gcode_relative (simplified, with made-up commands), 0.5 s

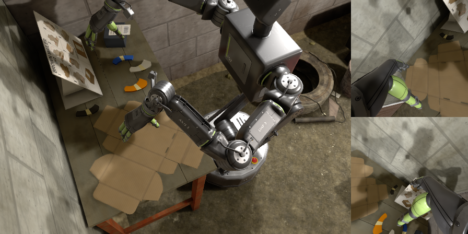R 545 -227 1202, 0 0 -100, 100 0 0, 96, tips 15 -12 123, 21 106 124, 4 106 125, -13 107 122, -28 104 102. L 554 106 1086, -7 7 -100, -97 24 8, 96, tips 15 12 123, 21 -106 124, 4 -106 125, -13 -107 122, -28 -104 102. Base. Camera 613 589 1995, -18 -45 -87, -91 41 -2

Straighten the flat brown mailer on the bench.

T2 G91 G1 X-35.4 Y-16.2 Z-98.9 A-2.5 B0.0 C-6.5 S96.0
